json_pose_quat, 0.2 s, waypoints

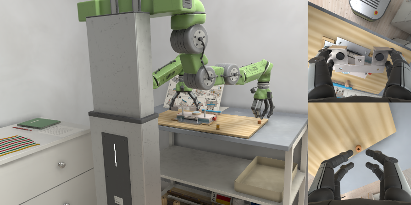R 597 -348 64, 0 0 -100, 87 -50 0, 29, tips 18 -22 146, 18 23 146, -18 23 146, -18 -23 147. L 432 31 107, 0 0 -100, -36 93 0, 126, tips 18 76 145, 18 -75 146, -18 -75 146, -18 76 145. Base. Camera -973 -782 485, 79 58 -21, 58 -81 -5
{"right": {"position": [0.597, -0.348, 0.064], "rotation": [0.001, 0.866, 0.500, -0.001], "gripper": 0.029, "thumb": [0.018, -0.022, 0.146], "index": [0.018, 0.023, 0.146], "middle": [-0.018, 0.023, 0.146], "ring": [-0.018, -0.023, 0.147]}, "left": {"position": [0.432, 0.031, 0.107], "rotation": [0.002, -0.183, 0.983, 0.001], "gripper": 0.126, "thumb": [0.018, 0.076, 0.145], "index": [0.018, -0.075, 0.146], "middle": [-0.018, -0.075, 0.146], "ring": [-0.018, 0.076, 0.145]}, "base": [0.000, 0.000, 0.000]}

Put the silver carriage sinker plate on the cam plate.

{"right": {"middle": [-0.018, 0.024, 0.147]}, "left": {"position": [0.419, 0.021, 0.089], "rotation": [-0.002, -0.101, 0.995, 0.002], "gripper": 0.120, "thumb": [0.018, 0.061, 0.150], "index": [0.018, -0.049, 0.152], "middle": [-0.018, -0.046, 0.153], "ring": [-0.018, 0.047, 0.152]}}
